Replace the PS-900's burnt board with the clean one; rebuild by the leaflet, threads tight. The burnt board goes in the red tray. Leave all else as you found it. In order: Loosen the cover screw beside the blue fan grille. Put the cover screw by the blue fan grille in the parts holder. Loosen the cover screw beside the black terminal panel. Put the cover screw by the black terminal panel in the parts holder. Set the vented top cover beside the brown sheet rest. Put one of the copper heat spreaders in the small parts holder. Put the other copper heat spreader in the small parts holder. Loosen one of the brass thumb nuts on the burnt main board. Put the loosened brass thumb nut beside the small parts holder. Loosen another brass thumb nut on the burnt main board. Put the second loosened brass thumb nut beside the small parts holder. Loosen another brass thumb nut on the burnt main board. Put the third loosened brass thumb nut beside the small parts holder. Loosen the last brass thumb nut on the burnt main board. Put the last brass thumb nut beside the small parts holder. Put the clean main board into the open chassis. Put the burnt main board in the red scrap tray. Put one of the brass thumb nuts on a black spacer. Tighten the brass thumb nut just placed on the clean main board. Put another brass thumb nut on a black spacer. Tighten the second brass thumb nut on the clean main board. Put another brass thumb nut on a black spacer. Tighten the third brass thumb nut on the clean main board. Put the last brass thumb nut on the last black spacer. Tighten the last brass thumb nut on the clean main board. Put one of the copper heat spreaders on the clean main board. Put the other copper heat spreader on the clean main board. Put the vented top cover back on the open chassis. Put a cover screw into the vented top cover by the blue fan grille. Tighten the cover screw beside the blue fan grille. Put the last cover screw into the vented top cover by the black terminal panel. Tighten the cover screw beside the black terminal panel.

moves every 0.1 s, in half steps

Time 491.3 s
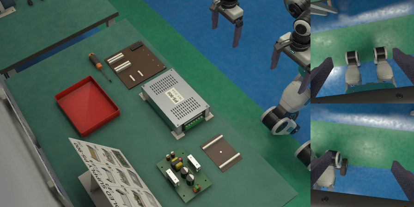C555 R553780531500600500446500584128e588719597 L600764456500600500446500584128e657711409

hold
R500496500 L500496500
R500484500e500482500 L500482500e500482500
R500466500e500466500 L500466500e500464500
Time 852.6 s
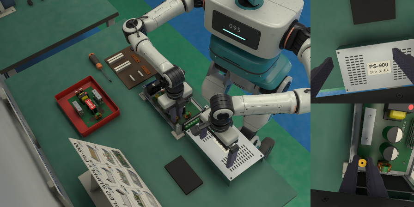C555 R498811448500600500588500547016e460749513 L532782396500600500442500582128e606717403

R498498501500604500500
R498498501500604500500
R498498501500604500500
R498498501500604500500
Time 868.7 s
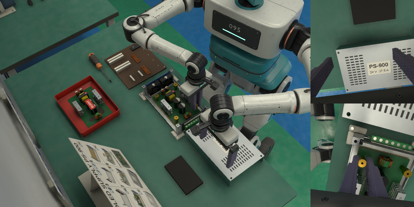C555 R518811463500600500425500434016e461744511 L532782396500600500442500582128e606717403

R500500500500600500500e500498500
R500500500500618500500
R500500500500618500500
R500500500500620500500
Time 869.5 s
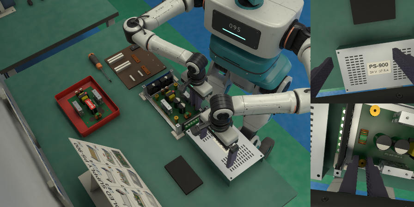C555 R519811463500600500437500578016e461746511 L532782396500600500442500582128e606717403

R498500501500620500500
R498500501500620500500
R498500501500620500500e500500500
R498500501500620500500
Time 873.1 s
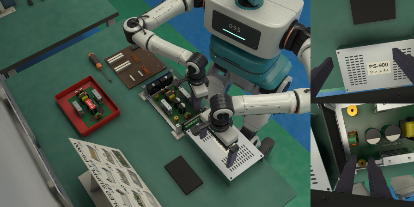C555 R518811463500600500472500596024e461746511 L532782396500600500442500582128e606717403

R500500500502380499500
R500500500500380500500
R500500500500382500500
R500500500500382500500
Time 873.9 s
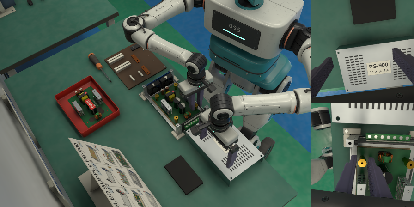C555 R518811463500600500418500443024e461744511 L532782396500600500442500582128e606717403

R500500500500474500500
hold
hold
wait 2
R500500500500550500500
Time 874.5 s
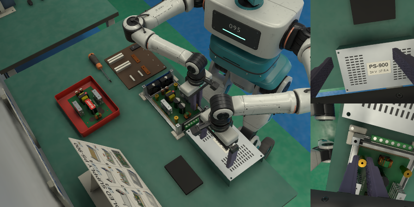C555 R518811463500600500425500434016e461744511 L532782396500600500442500582128e606717403

R500500500500600500500
R500500500500618500500
R500500500500618500500
R500500500500618500500e500498500
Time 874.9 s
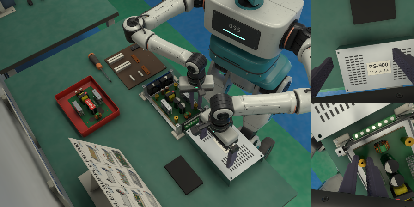C555 R518811463500600500400500510016e461745511 L532782396500600500442500582128e606717403

R500500500500620500500
R500500500500620500500
R500500500500620500500
R498500501500618500500
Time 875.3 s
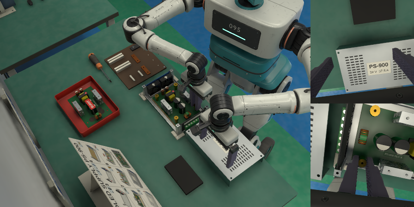C555 R519811463500600500446500584016e461745511 L532782396500600500442500582128e606717403

R498500501500618500500
R498498501500620500500
R498498501500620500500
R498498501500620500500
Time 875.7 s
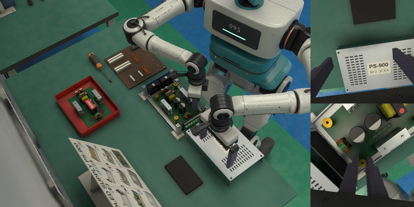C555 R519811463500600500532500595016e461747511 L532782395500600500442500582128e606717403

R498498501500620500500
R498498501500618500500
R498498501500618500500
R498498501500620500500
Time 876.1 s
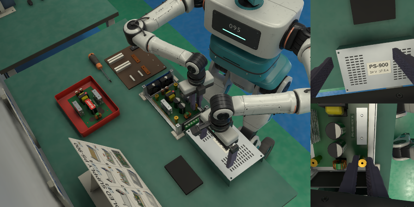C555 R519811463500600500594500534016e461749511 L532782396500600500442500582128e606717403

R498498501500620500500e500500500
R498498501500620500500
R498498501500620500500
R500498500500618500500
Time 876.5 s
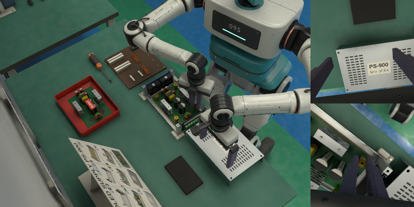C555 R518811463500600500585500447016e461750511 L532782396500600500442500582128e606717403

R500498500500618500500
R500498500500620500500
R500498500500620500500
R500498500500620500500
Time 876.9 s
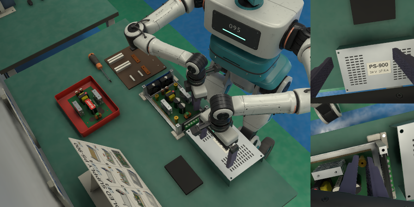C555 R518811463500600500512500401016e462752511 L532782396500600500442500582128e606717403

R500498500500602500510
R500498500500520500508
R500498500500430500500
R500498500500388500500
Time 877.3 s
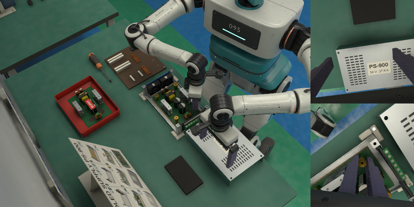C555 R518811463500600500495500400023e462753511 L532782396500600500442500582128e606717403

R500498500500382500500
R501500502500380500500
R501502502500380500500
R500500500500380500500
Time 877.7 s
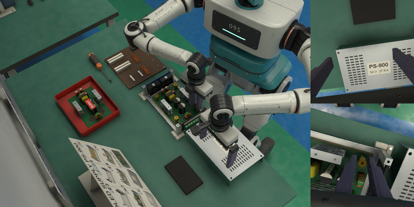C555 R518811463500600500575500434024e462751511 L532782396500600500442500582128e606717403

R500500500500382500500
R500500500500382500500
R500500500500380500500
R500500500500380500500
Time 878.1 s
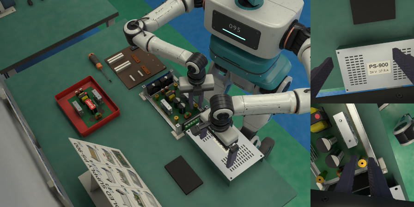C555 R518811463500600500598500518024e461749511 L532782396500600500442500582128e606717403

R500500500500382500500
R500500500500382500500
R500500500502380499500
R500500500503380501500
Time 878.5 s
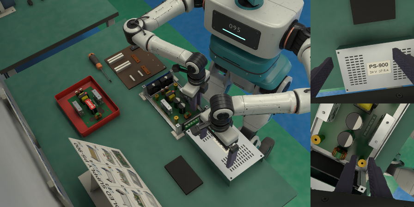C555 R518811463500600500557500582024e461747511 L532782396500600500442500582128e606717403

R500500500500382500500
R500500500500382500500
R498500501500380500500
R500500500500380500500
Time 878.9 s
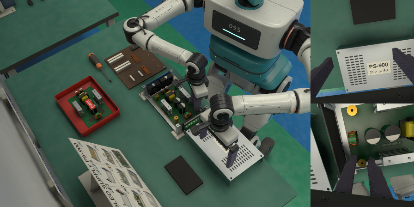C555 R518811463500600500472500596024e461746511 L532782396500600500442500582128e606717403

R500500500500382500500
R500500500500382500500
R500500500500380500500
R500500500500380500500
